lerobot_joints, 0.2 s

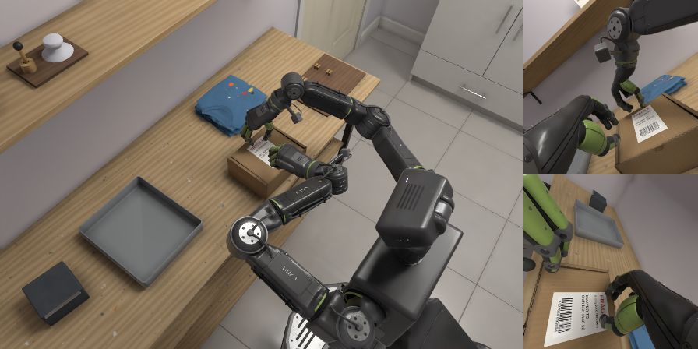R joints 88 35 -61 74 90 -80 -16, 588 -151 921, 1 0 -100, 59 81 0, 34, tips 14 22 124, 24 71 125, 6 71 125, -10 40 66, -21 39 59. L joints 105 2 -87 111 35 -106 99, 468 -94 963, 56 -3 -83, -83 0 -56, 14, tips 15 -32 124, 24 -61 125, 6 -61 125, -10 -40 66, -22 -39 59. Torso joints 232. Base. Camera 57 583 2015, 33 -47 -82, -80 -60 3
{"right_j1.pos": 87.9, "right_j2.pos": 34.8, "right_j3.pos": -60.9, "right_j4.pos": 74.2, "right_j5.pos": 90.1, "right_j6.pos": -80.2, "right_j7.pos": -15.6, "right_grip.pos": 35, "right_thumb_x.pos": 14.0, "right_thumb_y.pos": 22.0, "right_thumb_z.pos": 124.5, "right_index_x.pos": 23.8, "right_index_y.pos": 70.9, "right_index_z.pos": 125.2, "right_middle_x.pos": 5.9, "right_middle_y.pos": 70.5, "right_middle_z.pos": 125.5, "right_ring_x.pos": -9.5, "right_ring_y.pos": 40.4, "right_ring_z.pos": 66.3, "right_little_x.pos": -21.2, "right_little_y.pos": 39.4, "right_little_z.pos": 59.4, "left_j1.pos": 104.7, "left_j2.pos": 2.2, "left_j3.pos": -87.0, "left_j4.pos": 111.0, "left_j5.pos": 35.3, "left_j6.pos": -105.6, "left_j7.pos": 99.2, "left_grip.pos": 14, "left_thumb_x.pos": 15.2, "left_thumb_y.pos": -32.3, "left_thumb_z.pos": 124.5, "left_index_x.pos": 23.9, "left_index_y.pos": -61.1, "left_index_z.pos": 125.3, "left_middle_x.pos": 6.1, "left_middle_y.pos": -61.3, "left_middle_z.pos": 125.4, "left_ring_x.pos": -9.9, "left_ring_y.pos": -40.4, "left_ring_z.pos": 65.9, "left_little_x.pos": -21.5, "left_little_y.pos": -39.2, "left_little_z.pos": 59.1, "t1.pos": 232.4, "forward.pos": 0.0, "left.pos": 0.0, "turn_left.pos": 0.0}

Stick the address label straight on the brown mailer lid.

{"right_j1.pos": 86.2, "right_j2.pos": 39.1, "right_j3.pos": -60.0, "right_j4.pos": 83.8, "right_j5.pos": 90.2, "right_j6.pos": -80.3, "right_j7.pos": -10.4, "right_grip.pos": 34, "right_thumb_x.pos": 14.4, "right_thumb_y.pos": 22.9, "right_thumb_z.pos": 124.4, "right_index_x.pos": 23.8, "right_index_y.pos": 69.9, "right_index_z.pos": 125.2, "right_middle_x.pos": 5.9, "right_middle_y.pos": 70.2, "right_middle_z.pos": 125.4, "right_ring_x.pos": -9.5, "right_ring_y.pos": 40.5, "right_ring_z.pos": 66.5, "right_little_x.pos": -20.9, "right_little_y.pos": 39.5, "right_little_z.pos": 59.3, "left_j1.pos": 105.2, "left_j2.pos": 2.5, "left_j3.pos": -87.0, "left_j4.pos": 111.2, "left_j5.pos": 36.1, "left_j6.pos": -105.7, "left_j7.pos": 99.2, "left_grip.pos": 14, "left_thumb_x.pos": 15.0, "left_thumb_y.pos": -32.6, "left_thumb_z.pos": 124.5, "left_index_x.pos": 24.0, "left_index_y.pos": -60.7, "left_index_z.pos": 125.1, "left_middle_x.pos": 6.1, "left_middle_y.pos": -61.2, "left_middle_z.pos": 125.4, "left_ring_x.pos": -10.0, "left_ring_y.pos": -40.2, "left_ring_z.pos": 65.6, "left_little_x.pos": -21.3, "left_little_y.pos": -39.2, "left_little_z.pos": 59.2, "t1.pos": 232.5, "forward.pos": -0.1, "left.pos": 0.2, "turn_left.pos": 0.0}
